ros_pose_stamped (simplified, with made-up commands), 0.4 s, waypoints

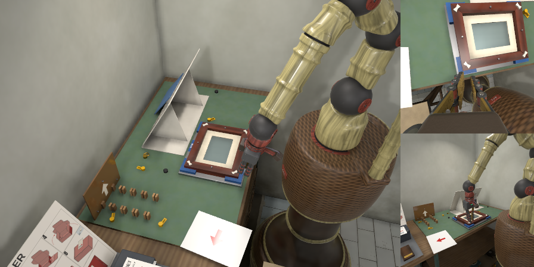R 382 73 102, 8 -25 -97, -47 -86 18, 17. Base. Camera 576 845 1035, -3 -72 -69, -100 7 -3
pose: {position: {x: 0.3816, y: 0.0728, z: 0.1023}, orientation: {x: 0.963, y: -0.234, z: 0.070, w: 0.112}}
gripper: {position: 0.0170}
base: {forward: 0.0000, left: 0.0000, turn_left: 0.000}

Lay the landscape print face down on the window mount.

pose: {position: {x: 0.3842, y: 0.1509, z: 0.0918}, orientation: {x: 0.972, y: 0.021, z: 0.094, w: 0.214}}
base: {forward: 0.0000, left: -0.0001, turn_left: 0.000}
